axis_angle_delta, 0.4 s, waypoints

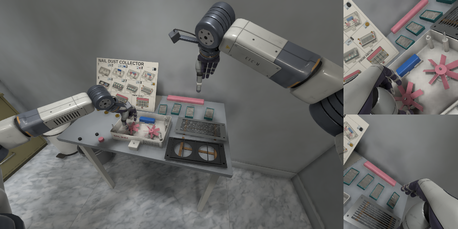R 625 21 301, 0 0 -100, 100 0 0, 96, tips 15 -12 123, 21 106 124, 4 106 125, -13 107 122, -28 104 102. L 556 331 73, -8 -2 -100, -99 13 8, 38, tips 15 -10 125, 15 -83 125, 7 -44 74, -10 -41 66, -21 -39 60. Base. Head 13 40. Camera 132 19 540, 74 17 -65, 23 -97 0

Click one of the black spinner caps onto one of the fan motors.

right position: 0.0 0.0 0.0
left position: 0.0 0.0 0.1; gripper: 5.4; thumb: 0.0 1.3 0.0; index: 0.0 -1.5 0.0; middle: 0.0 0.0 0.0; ring: 0.0 0.1 -0.1; little: 0.0 0.0 0.0
base: 0.0 0.0 0.0
